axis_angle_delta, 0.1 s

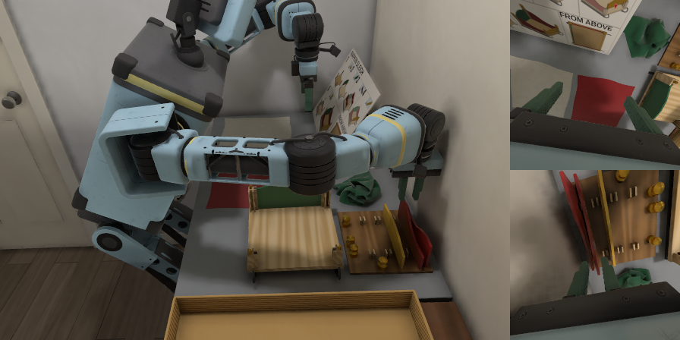R 660 -195 878, 1 0 -100, -100 3 -1, 24. L 436 129 1011, -1 1 -100, -1 -100 -1, 110. Base. Camera 318 -961 1527, -4 81 -58, 100 0 -7

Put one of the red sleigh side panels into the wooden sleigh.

right position: 0.1 0.1 -0.2; rotation: -0.39 0.91 -0.13 0.6
left position: 0.1 0.0 0.0; rotation: -0.38 0.91 0.14 0.1
base: 0.0 0.0 0.0
